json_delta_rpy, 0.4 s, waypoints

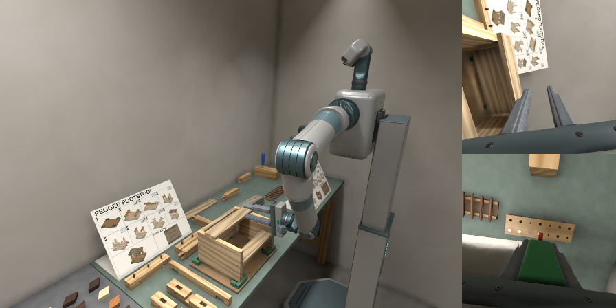R 459 -451 153, 1 0 -100, 0 -100 0, 42. L 306 506 261, 99 0 -11, 11 0 99, 34. Base. Camera -213 1335 823, 56 -77 -31, -80 -59 1

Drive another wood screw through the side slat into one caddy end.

{"right": {"position": {"x": 0.3, "y": 1.1, "z": -9.7}, "rotation": {"roll": 0.0, "pitch": -0.1, "yaw": 0.0}, "grip": 0.25}, "left": {"position": {"x": -0.3, "y": 0.1, "z": 0.0}, "rotation": {"roll": 0.0, "pitch": -0.1, "yaw": 0.0}}, "base": {"forward": -0.1, "left": 0.1, "turn_left": 0.0}}
